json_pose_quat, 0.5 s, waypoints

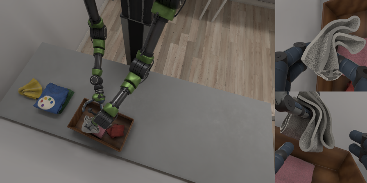R 626 -42 954, 100 4 1, 3 -90 43, 87, tips 0 -53 146, 12 51 146, -12 52 147. L 697 5 994, 52 -53 -67, -79 0 -61, 9, tips 0 15 145, 12 -12 145, -12 -10 145. Base. Camera 651 310 1835, -31 -13 -94, -39 92 1
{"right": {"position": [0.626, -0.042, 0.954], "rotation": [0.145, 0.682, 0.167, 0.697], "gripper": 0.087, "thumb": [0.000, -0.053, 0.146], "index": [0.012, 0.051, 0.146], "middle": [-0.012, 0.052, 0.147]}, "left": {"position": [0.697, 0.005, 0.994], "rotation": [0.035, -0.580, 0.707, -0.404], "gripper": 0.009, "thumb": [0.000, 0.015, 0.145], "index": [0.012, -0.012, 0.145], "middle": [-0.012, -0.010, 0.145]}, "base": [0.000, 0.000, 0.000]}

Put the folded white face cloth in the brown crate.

{"right": {"position": [0.669, -0.040, 0.951], "rotation": [0.145, 0.682, 0.168, 0.697], "gripper": 0.088}, "left": {"gripper": 0.000, "thumb": [0.000, 0.007, 0.141], "index": [0.012, -0.007, 0.143], "middle": [-0.012, -0.005, 0.143]}}
